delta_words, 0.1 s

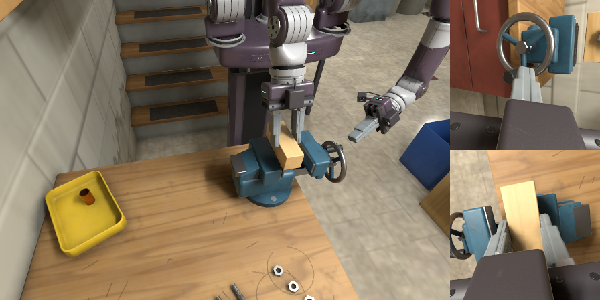R 133 385 418, 7 94 -34, -98 -1 -21, 39. L 364 485 532, -76 40 -51, -51 -86 9, 0. Camera 581, 0 71 70, 100 0 0

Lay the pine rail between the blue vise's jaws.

R right 22 down 3 away 23 tipaway 0 close 10
